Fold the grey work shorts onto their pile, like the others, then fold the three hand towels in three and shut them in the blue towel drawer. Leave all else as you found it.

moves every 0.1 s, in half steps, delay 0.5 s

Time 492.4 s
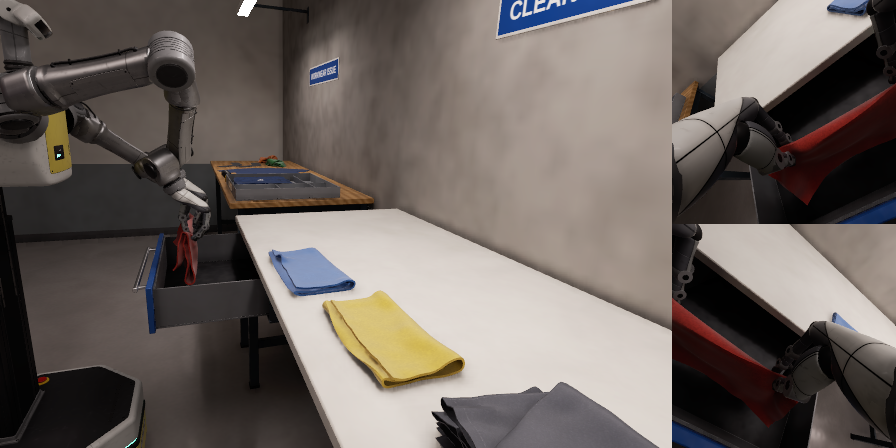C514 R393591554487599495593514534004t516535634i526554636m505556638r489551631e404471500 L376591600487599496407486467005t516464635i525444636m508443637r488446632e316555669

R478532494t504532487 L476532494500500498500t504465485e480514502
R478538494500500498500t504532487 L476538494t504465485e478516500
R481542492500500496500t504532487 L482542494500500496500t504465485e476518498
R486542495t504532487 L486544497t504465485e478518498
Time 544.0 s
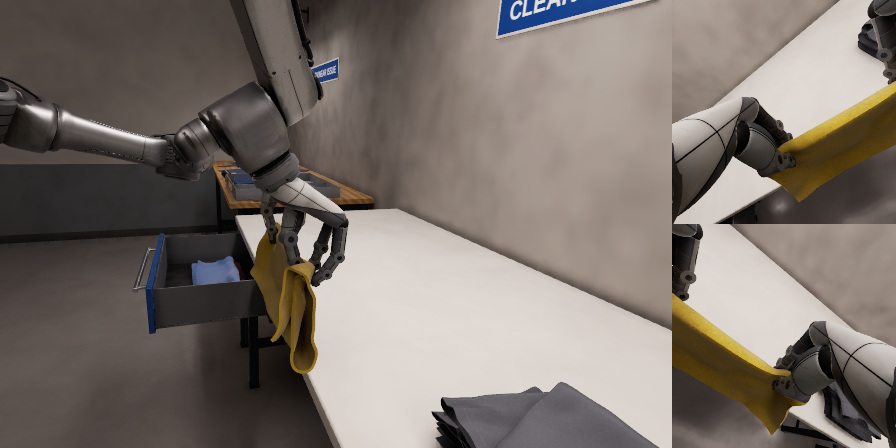C514 R493557392492600498594508533003t516535634i526555636m504554636r488552631e466445320 L477557437493600497406492467004t516466635i528446635m510444638r488447632e405527500

Rt504532487 Lt504465486
Rt504532487 Lt504465486
Rt504532487 Lt504465486
Rt504532487 Lt504465486
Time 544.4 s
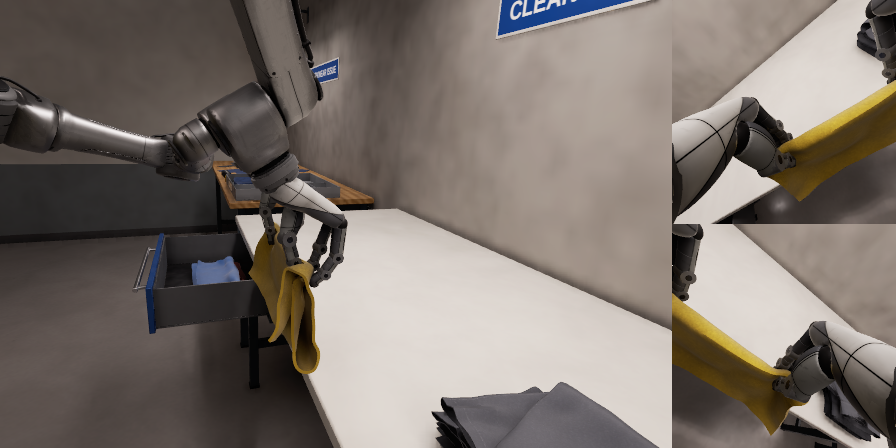C514 R492557392492600497594509533003t516535634i526555636m504554636r488552631e466445321 L476557437492600497406492467004t516466635i528446635m510444638r488447632e405527500

Rt504532487 Lt504465486
Rt504532487 Lt504465486
Rt504532487 Lt504465486
Rt504532487 Lt504465486 B500504500
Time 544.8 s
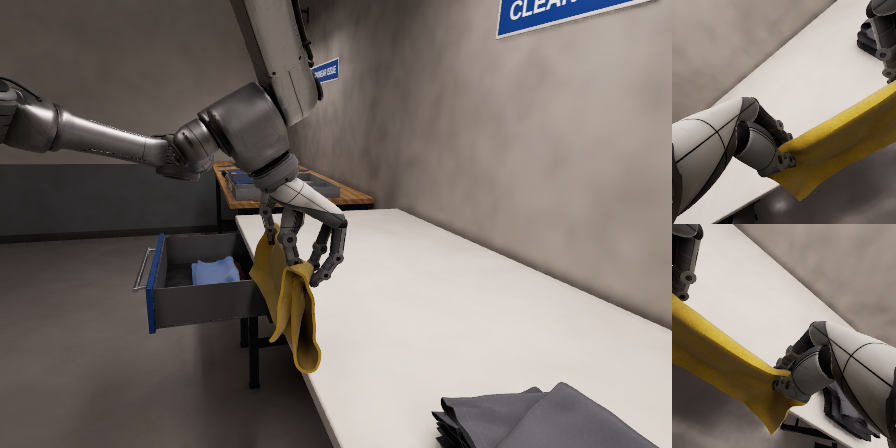C514 R493557392492600497594509533003t516535634i526555636m504554636r488552631e466445321 L477557437492600497406492467004t516466635i528446635m510444638r488447632e405527500

Rt504532487 Lt504465486 B499510500
Rt504532487 Lt504465486 B499517500
Rt504532487 Lt504465486 B499523500
Rt504532487 Lt504465486 B498529500
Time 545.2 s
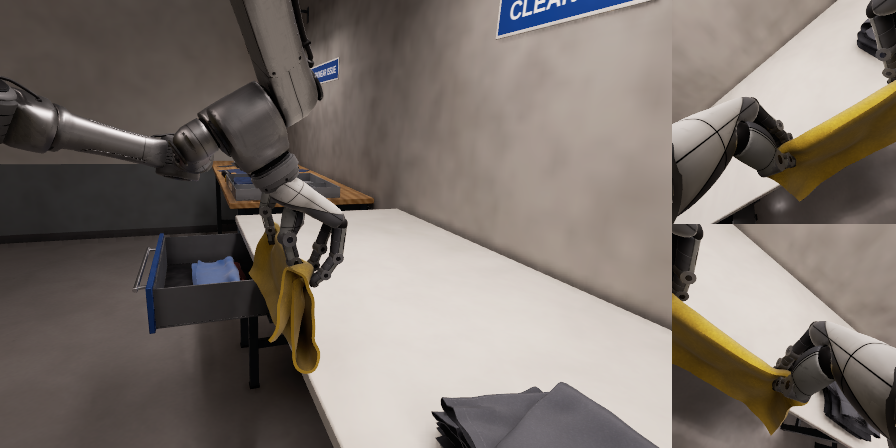C514 R493557392492600497594509533003t516535634i526555636m504554636r488552631e466445321 L476557437492600497406492467004t516466635i528446635m510444638r488447632e405527500

Rt504532487 Lt504465486 B498535500
Rt504532487 Lt504465486 B498541500
Rt504532487 Lt504465486 B498546499
Rt504532487 Lt504465486 B497551499
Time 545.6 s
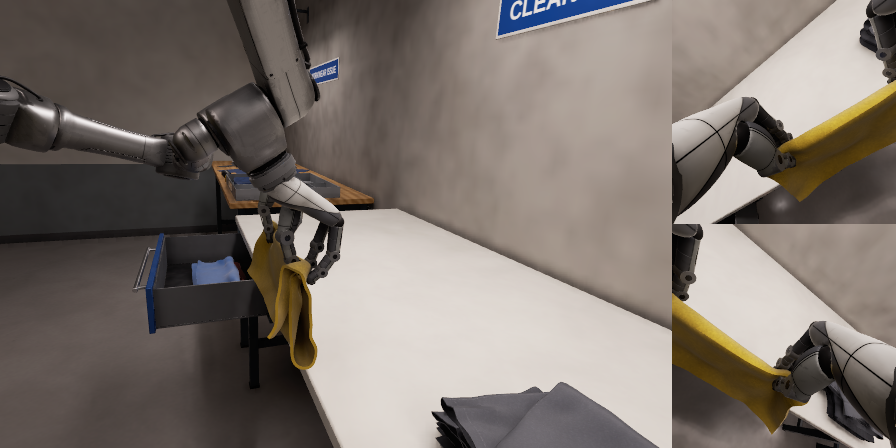C514 R491557395492600497594509533003t516535634i526555636m504554636r488552631e465445324 L475557441492600497406492467004t516466635i528446635m510444638r488447632e404527504

Rt504532487 Lt504465486 B496556500
Rt504532487 Lt504465486 B496560500
Rt504532487 Lt504465486 B496564500
Rt504532487 Lt504465486 B496568500
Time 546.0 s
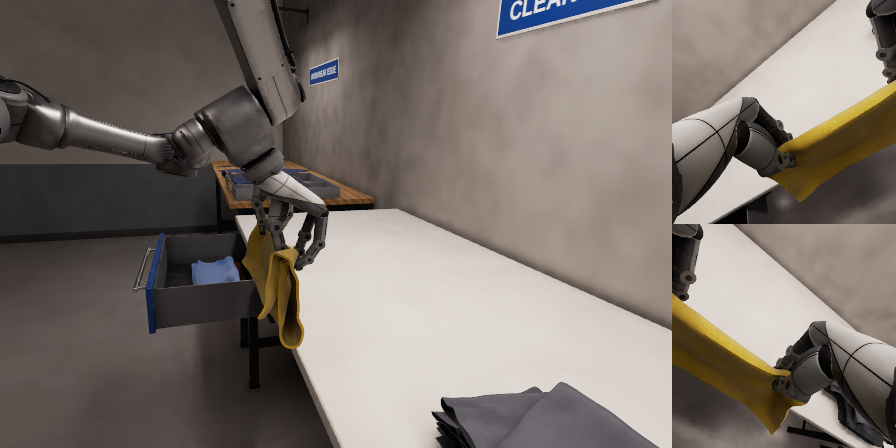C514 R485557410492600497594509533003t516535634i526555636m504554636r488552631e459445337 L469557455492600497406492467004t516466635i528446635m510444638r488447632e398527517

Rt504532487 Lt504465486 B496571500
Rt504532487 Lt504465486 B496572499
Rt504532487 Lt504465486 B496574499
Rt504532487 Lt504465486 B496575500
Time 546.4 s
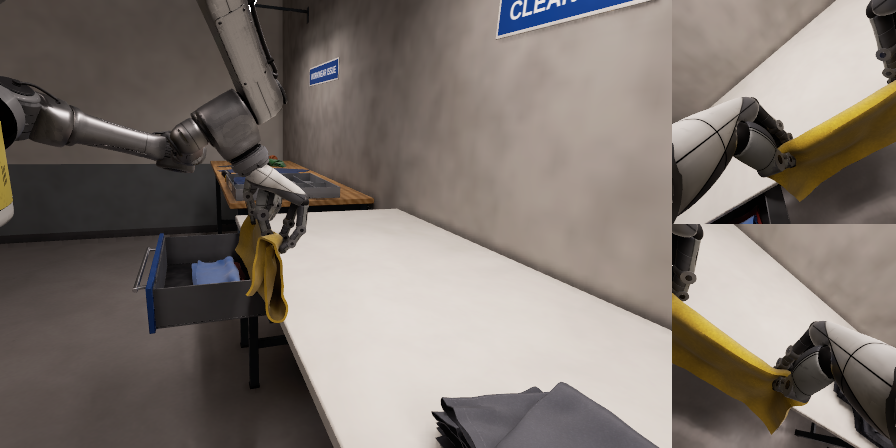C514 R475557432492600497594509533003t516535634i526555636m504554636r488552631e450445358 L459557477492600497406492467004t516466635i528446635m510444638r488447632e389527538

Rt504532487 Lt504465486 B496576500
Rt504532487 Lt504465486 B496576500
Rt504532487 Lt504465486 B496577499
Rt504532487 Lt504465486 B495576500
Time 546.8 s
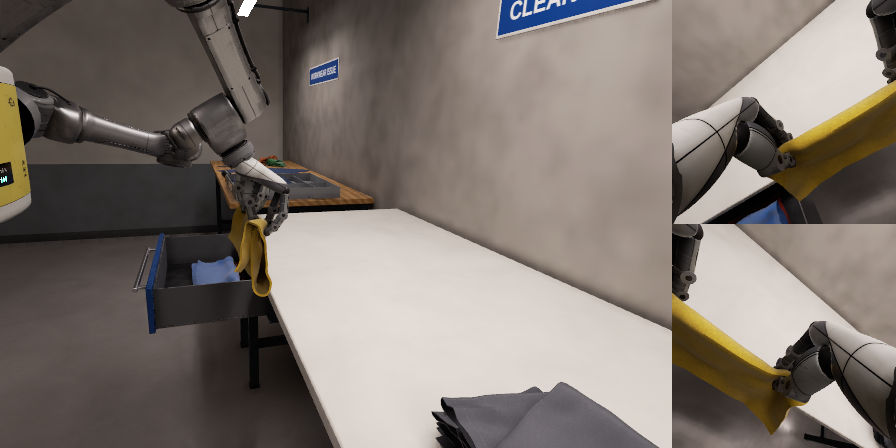C514 R464557459492600497594509533003t516535634i526555636m504554636r488552631e439445385 L448557505492600497406492467004t516466635i528446635m510444638r488447632e378527564

Rt504532487 Lt504465486 B495574500
Rt504532487 Lt504465486 B496572500
Rt504532487 Lt504465486 B496570499
Rt504532487 Lt504465486 B496566499
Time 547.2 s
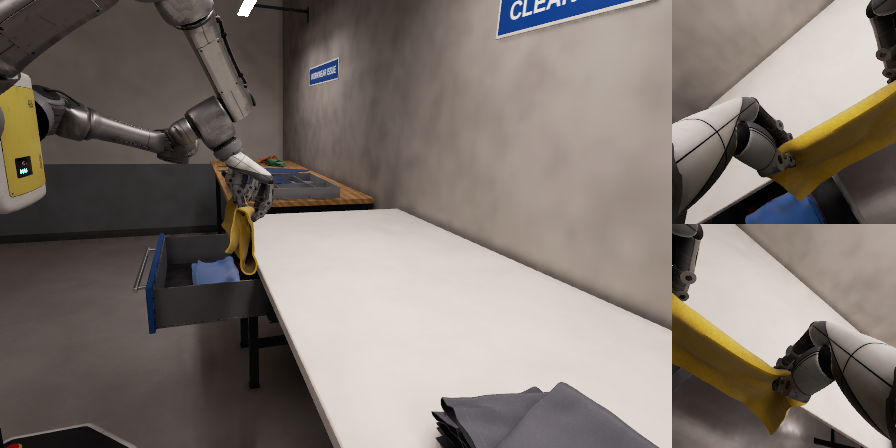C514 R452557488492600497594509533003t516535634i526555636m504554636r488552631e426445414 L436557534492600497406492467004t516466635i528446635m510444638r488447632e366527594

Rt504532487 Lt504465486 B496563500
Rt504532487 Lt504465486 B497560500
Rt504532487 Lt504465486 B497555500
Rt504532487 Lt504465486 B497550500
